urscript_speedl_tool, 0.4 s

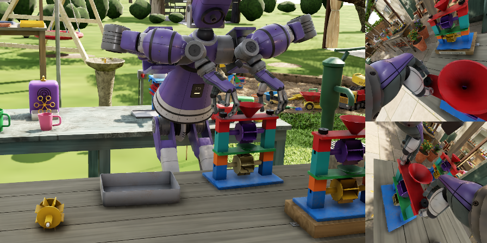R 152 411 1717, 0 100 0, 89 0 -46, 39, tips 15 19 125, 24 73 125, 6 74 125, -10 40 65. L 321 412 1778, 0 100 0, -91 0 42, 40, tips 14 -19 124, 24 -74 126, 6 -74 125, -10 -40 65. Base. Camera 665, 1 25 97, 100 -4 0

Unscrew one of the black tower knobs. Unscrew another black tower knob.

speedl(in_tool([0.002, 0.000, 0.001, 0.00, 0.00, 1.23]), a=5) # right
rq_move(150) # right
set_thumb([0.000, 0.000, 0.000]) # right
set_index([0.000, 0.000, 0.000]) # right
set_middle([0.000, 0.000, 0.000]) # right
set_ring([0.000, 0.000, 0.000]) # right
speedl(in_tool([0.002, 0.001, 0.000, -0.01, 0.01, 1.31]), a=5) # left
rq_move(151) # left
set_thumb([0.002, -0.002, 0.001]) # left
set_index([0.000, 0.000, 0.000]) # left
set_middle([0.000, 0.000, 0.000]) # left
set_ring([0.000, 0.000, 0.000]) # left
set_base([0.000, 0.000, 0.000])
